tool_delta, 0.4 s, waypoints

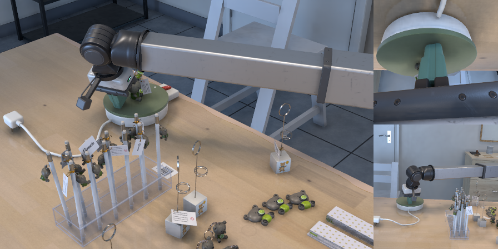R -177 691 1172, 13 94 32, -92 -1 39, 0. Camera 748, -1 55 84, 100 2 0

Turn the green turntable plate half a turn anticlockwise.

R503475502486499460501
